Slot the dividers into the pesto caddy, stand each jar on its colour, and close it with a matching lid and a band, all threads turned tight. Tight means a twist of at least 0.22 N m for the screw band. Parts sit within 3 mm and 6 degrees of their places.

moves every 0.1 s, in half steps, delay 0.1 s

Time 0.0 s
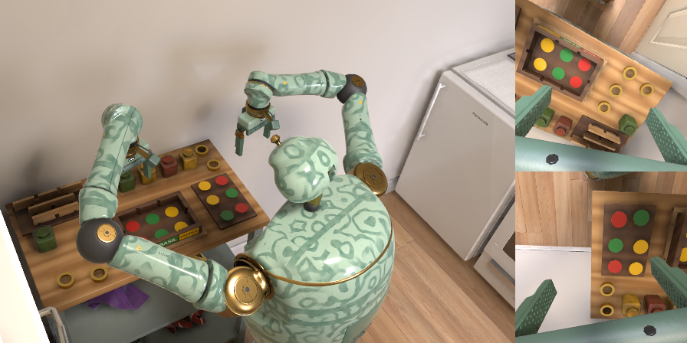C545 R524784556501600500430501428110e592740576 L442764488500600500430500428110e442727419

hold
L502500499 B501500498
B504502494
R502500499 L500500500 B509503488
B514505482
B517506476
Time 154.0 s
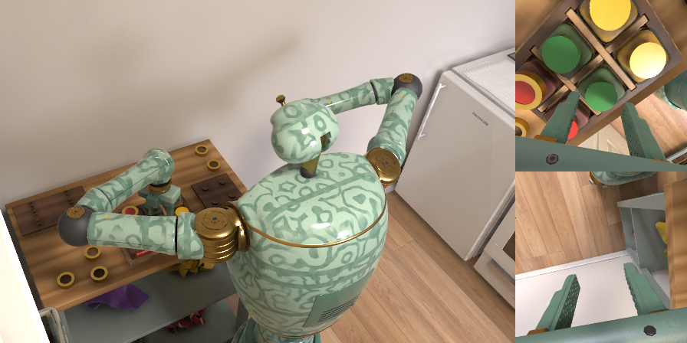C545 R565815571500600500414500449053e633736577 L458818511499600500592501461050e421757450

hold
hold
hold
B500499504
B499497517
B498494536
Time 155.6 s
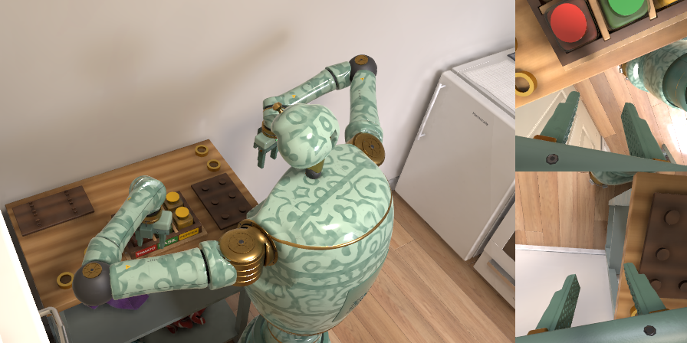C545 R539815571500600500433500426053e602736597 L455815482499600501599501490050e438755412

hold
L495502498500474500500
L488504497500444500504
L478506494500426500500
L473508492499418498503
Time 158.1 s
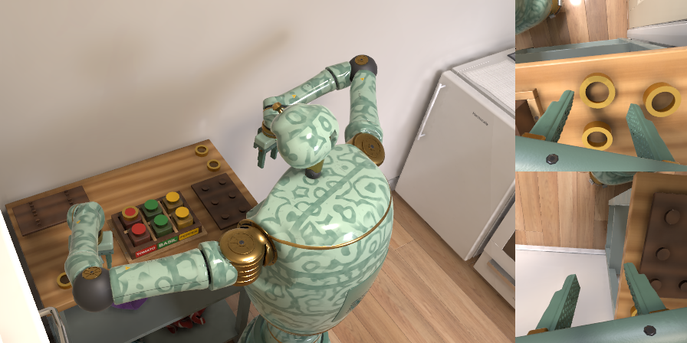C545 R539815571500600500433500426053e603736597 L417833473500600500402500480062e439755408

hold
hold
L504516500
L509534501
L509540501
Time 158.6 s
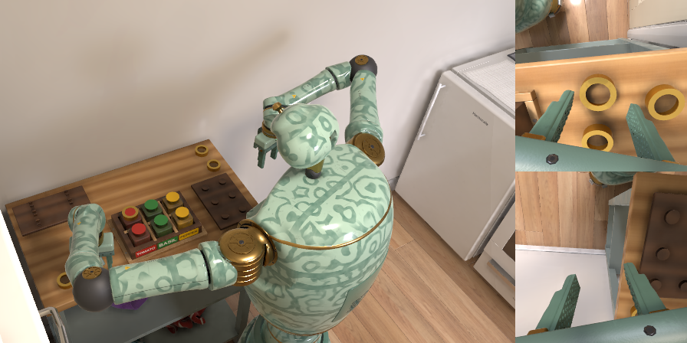C545 R539815571500600500433500426053e603736597 L418836473500600500402500479062e439756409

L504534500
L503524501
L502516499
hold
hold
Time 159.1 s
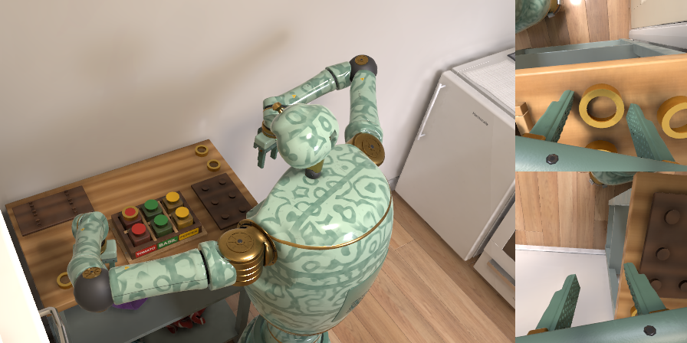C545 R539815571500600500433500426053e603736597 L418843473500600500402500479062e438759410

hold
L500500500500500500460
L500500500500500500460
L502500499500500500460
L502498499500500500490
L500498500500500500490
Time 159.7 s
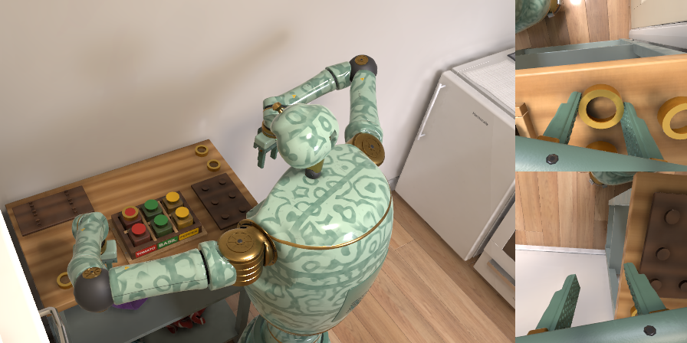C545 R539815571500600500433500426053e603736597 L419843473500600500402500479047e438759410

L500498500500500500490
hold
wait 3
L499478498
L500456500
L503432501500498500500
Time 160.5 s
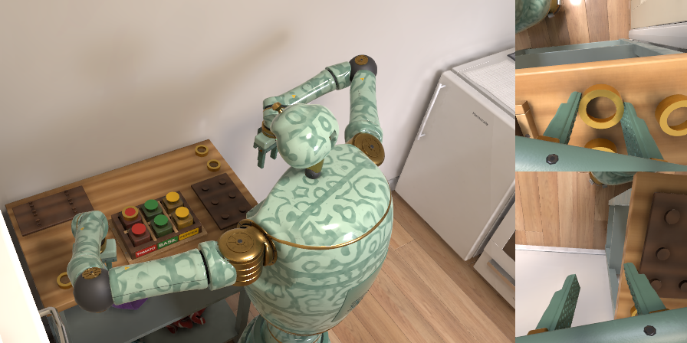C545 R539815571500600500433500426053e603736597 L418840473500600500402500479047e438759410

L506422504500494500500
L521418519500476500500
L539424536499454498500e495460515
L554430551499436498500
L562436559499428498500
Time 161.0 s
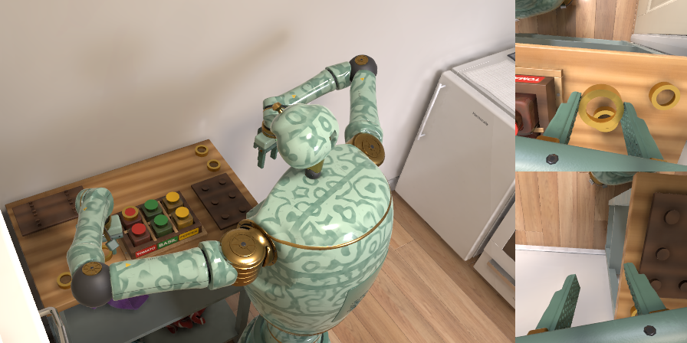C545 R539815571500600500433500426053e603736597 L424821478500600501409500458047e438751409

L568444563499420498500
L570450564499416498500
L571456565499414498500
L573464569499412498500
L573474571501414497500
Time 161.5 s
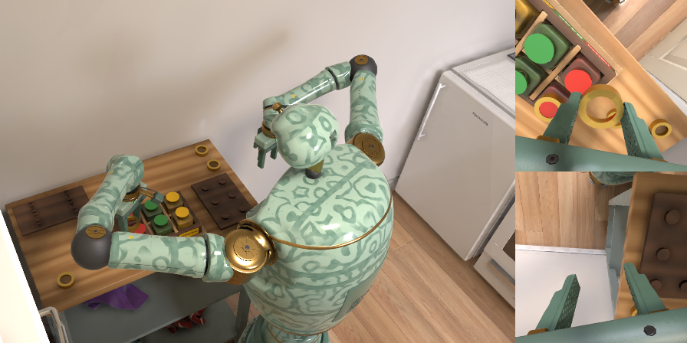C545 R539815571500600500433500426053e602736597 L441808495499600500461500408047e437740423

L573488569501420497500
L562512559502428499500
L547536543500436500500
L525546524502456499500
L509542507502478499500
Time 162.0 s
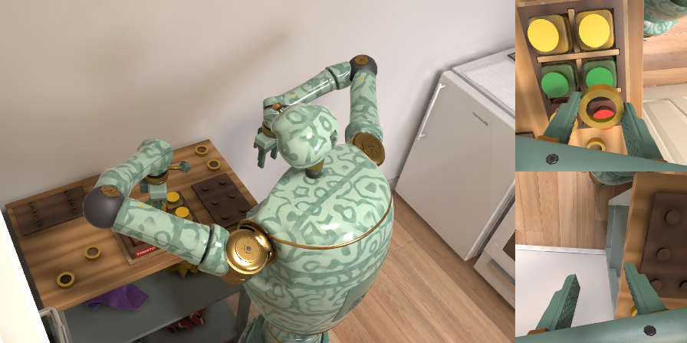C545 R539815571500600500433500426053e602736597 L457810511500600499525499403047e439731444

L501526497
hold
L500500500500500500500
hold
L502502499
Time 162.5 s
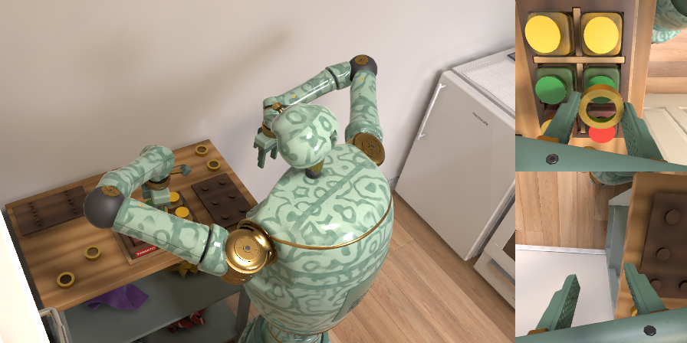C545 R539815571500600500433500426053e603736597 L457815511500600500530500405047e439734446

L504512500499500507500
L508524503495500513500
L508530503495500515500
L505528502497500512500
L502520499
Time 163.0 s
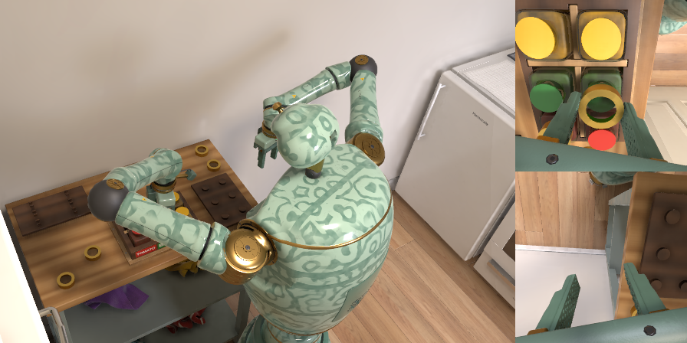C545 R539815571500600500433500426053e603736597 L458820512492600497530500405047e440734451

L499512498
L497506497
L497502497
L497502499500500496500
L499504498502500490500
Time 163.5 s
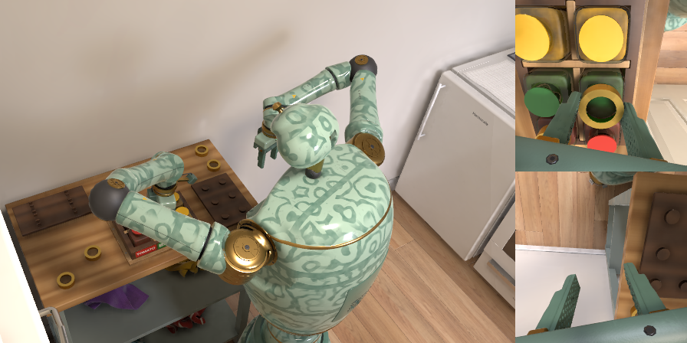C545 R539815571500600500433500426053e603736597 L458822511490599497530500405047e440736453

L500506500503500488500
L500506500505500487500
L503508501
L502508499
hold
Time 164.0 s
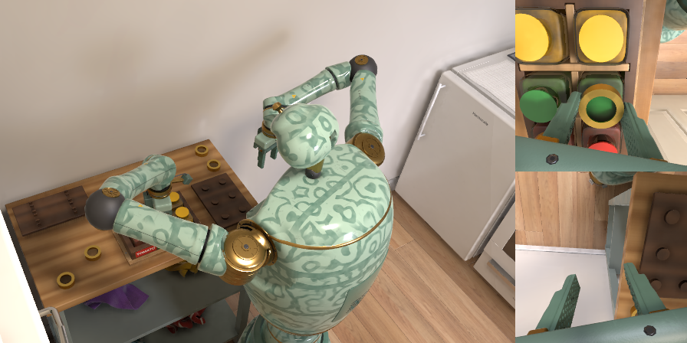C545 R539815571500600500433500426053e603736597 L458824511499600500530500405047e438739449

L502502499
hold
hold
L502502499500546500500
L502502499500592500500
L500502500500614500500
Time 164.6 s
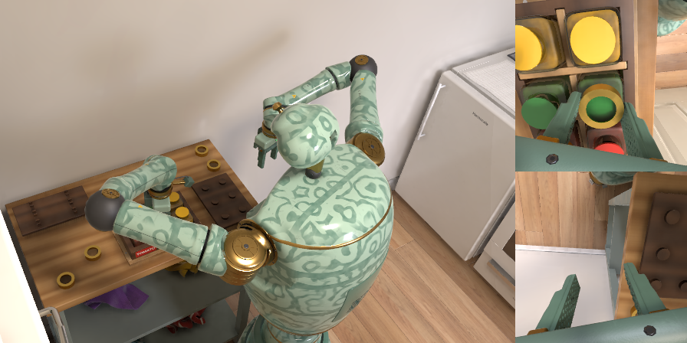C545 R539815571500600500433500426053e603736597 L458824511499600500510500400047e438740449

L502502499500616500500
L502502499500616500500
L502502499500616500500
L502502499500616500500
L502502499500618500500
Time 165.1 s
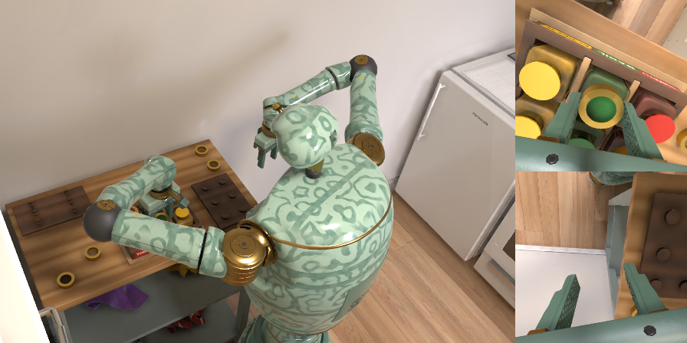C545 R539815571500600500433500426053e603736597 L458825511499600500420499440047e437747447

L502502499500618500500
L502502499500616500500
L502502499500616500500
L500502500500616500500
L500502500501616502500
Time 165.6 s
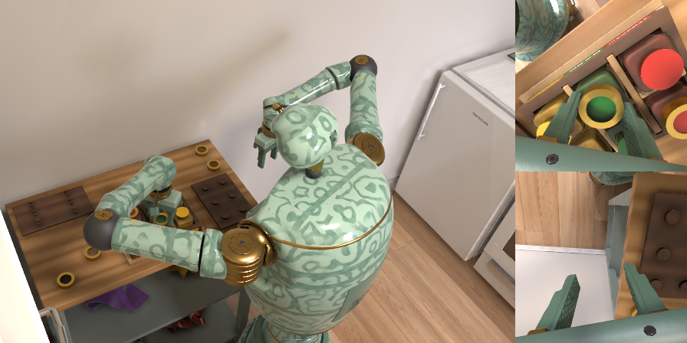C545 R539815571500600500433500426053e603736597 L458825511500600500408500539047e436753445

L500502500501616502500
L500502500500616500500
L500502500500616500500
L500502500503618501500
L500502500503618501500
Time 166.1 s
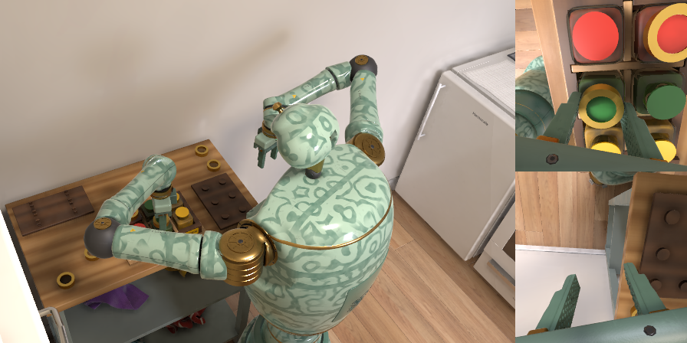C545 R539815571500600500433500426053e603736597 L458825511499600499486501599047e436759444

L501502502502616499500
L501502502502616499500
L501502502502616499500
L501502502502616499500
L501502502502616499500
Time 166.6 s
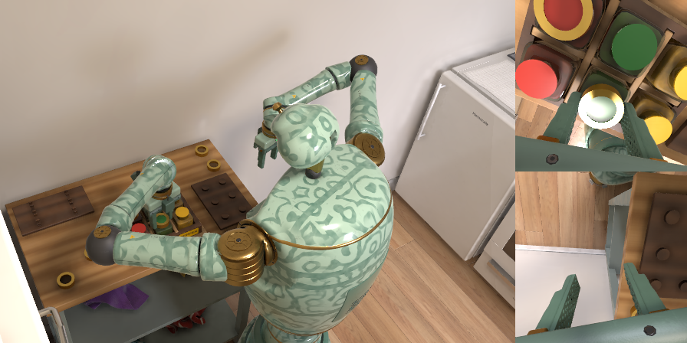C545 R539815571500600500433500426053e603736597 L458825511499600499578501562047e437765443

L501502502502616499500
L502502504502618499500
L503502503502618499500
L503502503502616499500
L503502503502608499500
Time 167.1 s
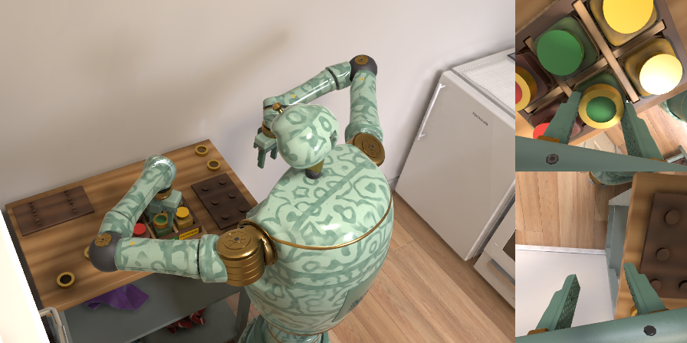C545 R539815571500600500433500426053e603736597 L458825511499600499593501464047e438770443

L503502503502570499500
L503502503501530497500
hold
hold
L503502501500500500510
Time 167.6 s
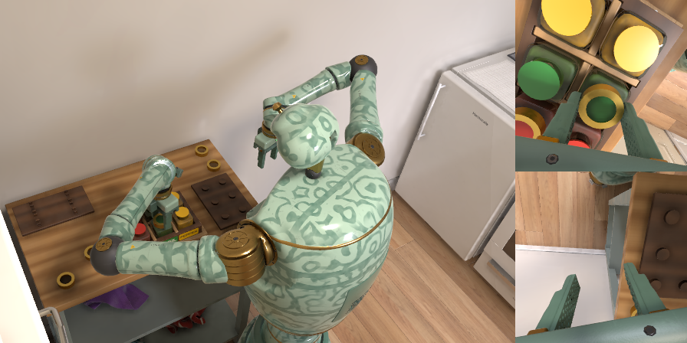C545 R539815571500600500433500426053e603736597 L458825511499600499571500430047e439773442

hold
hold
hold
L502498499500492500500
L502498499500456500500
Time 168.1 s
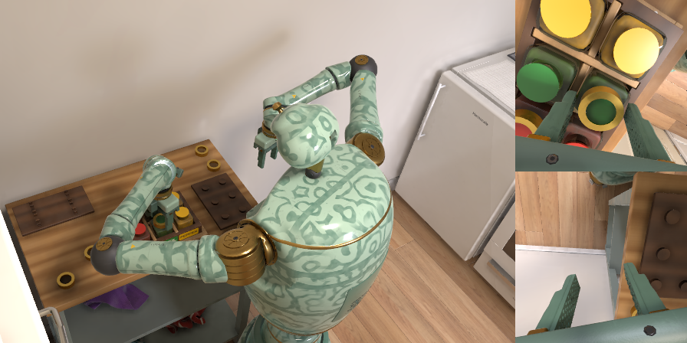C545 R539815571500600500433500426053e603736597 L458826511499600499571500430057e439774443

L500498500500418500500
L500498500500396500500
L500500500500392500500
L500500500500392500500
L500498500500392500500
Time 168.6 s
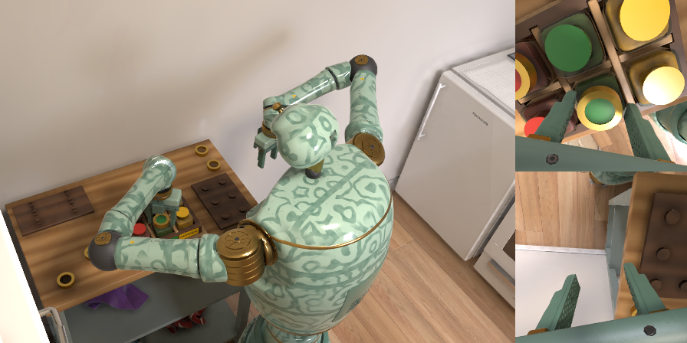C545 R539815571500600500433500426053e603736597 L458826511499600499600501500057e438770443

L501498497500390500500
L501498497500390500500
L500500500500392500500
L500500500500392500500
L500498500500392500500
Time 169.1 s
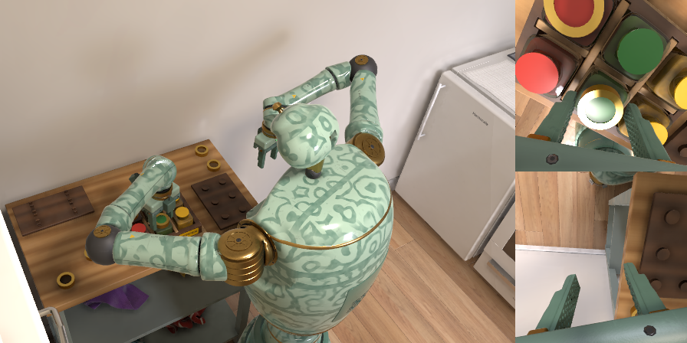C545 R539815571500600500433500426053e603736597 L458826511499600500556501583057e437764443

L502498499499392498500
L502500499499390498500
L499500498500392500500
L499500498500392500500
L500498500500392500500
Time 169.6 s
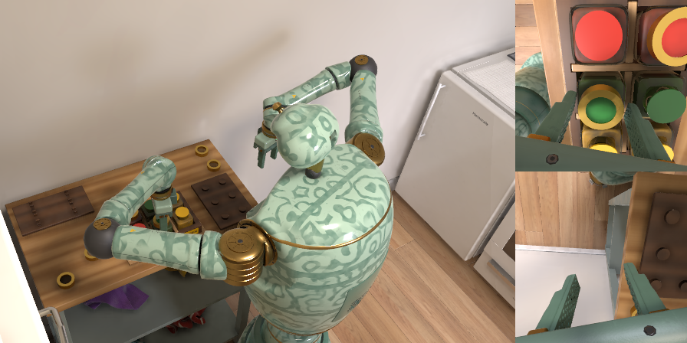C545 R539815571500600500433500426053e603736597 L458826511499600500462500593057e436759444

L502498499498390501500
L500498500498390501500
L500500500500392500500
L499500498500392500500
L501498497500392500500
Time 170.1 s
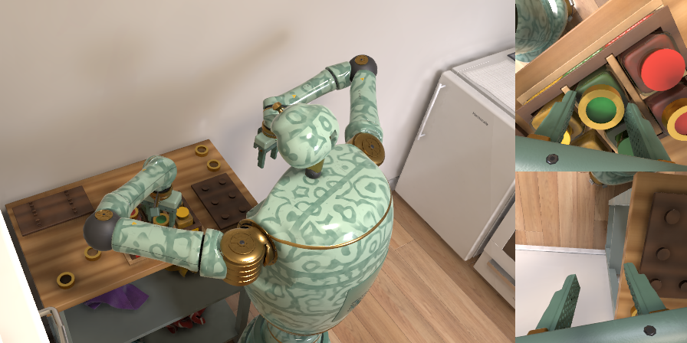C545 R539815571500600500433500426053e603736597 L458826511499600499402499520057e436754446

L502498499500392500500e502472504
L500500500500392500500
L500500500500398500500
L501500497500434500500
L500498500502474499500
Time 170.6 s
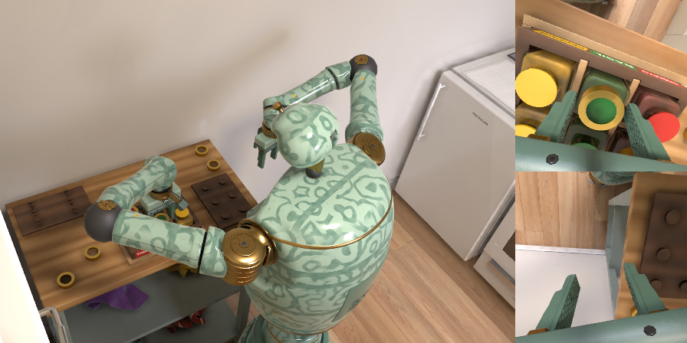C545 R539815571500600500433500426053e602735597 L458826511499600499426499433057e437748447

hold
hold
hold
L502498499500502500460
L501498497500500500460
L502500499500500500460
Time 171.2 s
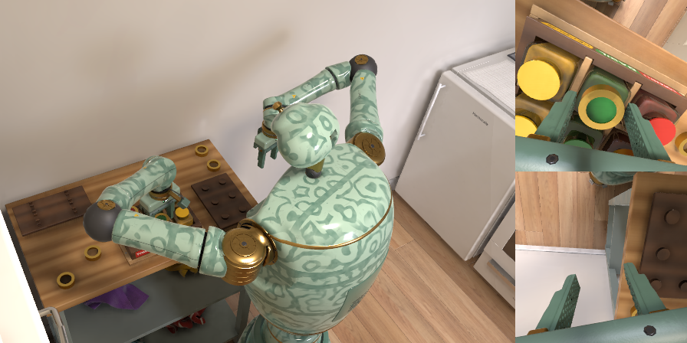C545 R539815571500600500433500426053e602735597 L458826511499600500429499430047e437747447

L500500500500500500490
L500500500500500500490
L500500500500500500490
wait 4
L502500499500542500500
L502500499500586500500
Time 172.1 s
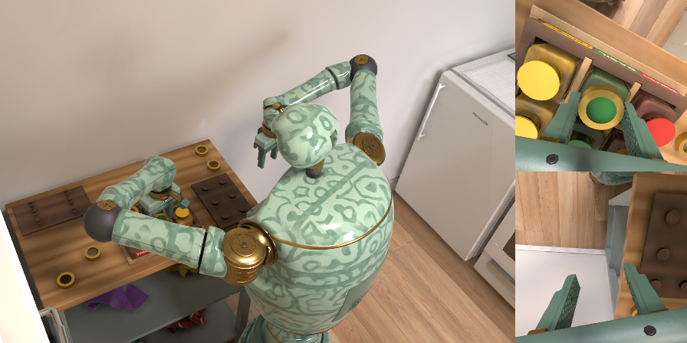C545 R539815571500600500433500426053e602735597 L458826511499600500427499432047e437747447

L502500499500606500500
L502500499500606500500
L502500499500606500500
L502500499500606500500
L500500500500606500500
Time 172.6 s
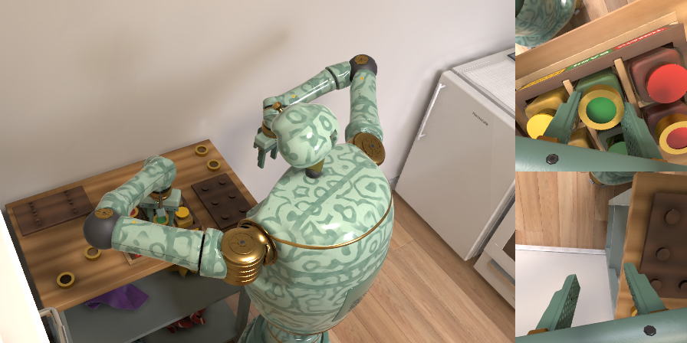C545 R539815571500600500433500426053e602735597 L458826511500600499402500518047e436752446

L500500500500606500500
L500500500500606500500
L501500502502608499500
L501500502503606501500
L501500502503606501500
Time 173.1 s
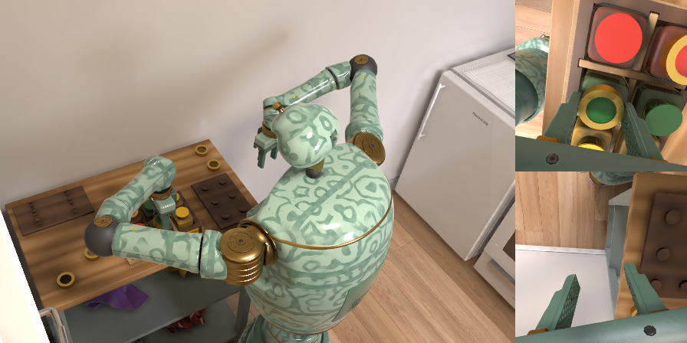C545 R539815571500600500433500426053e602735597 L458826511500600499458501591047e437758444

L501500502503606501500
L501500502502606499500
L501500502502608499500
L501500502502608499500
L501500502503606501500
